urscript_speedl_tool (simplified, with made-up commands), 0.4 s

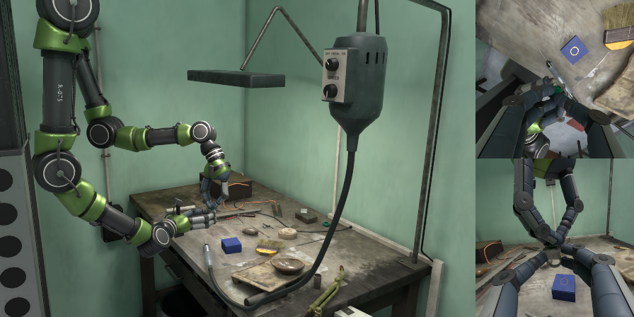R -86 501 1228, 85 -5 53, 53 1 -85, 16, tips 0 -18 146, 12 15 145, -12 15 145. L -79 469 1229, -13 99 -10, 86 6 -51, 0, tips 0 8 143, 12 -8 146, -12 -4 145. Base. Camera 645, 0 25 97, 100 -1 0

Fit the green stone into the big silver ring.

right: speedl(in_tool([0.000, 0.000, 0.000, 0.00, 0.00, 0.00]), a=5)
right: rq_move(254)
right: set_thumb([0.000, 0.000, 0.000])
right: set_index([0.000, 0.000, 0.000])
right: set_middle([0.000, 0.000, 0.000])
left: speedl(in_tool([0.000, 0.000, 0.000, 0.00, 0.00, 0.00]), a=5)
left: rq_move(147)
left: set_thumb([0.000, 0.067, 0.005])
left: set_index([0.000, -0.068, 0.004])
left: set_middle([0.000, -0.069, 0.004])
set_base([0.000, 0.000, 0.000])
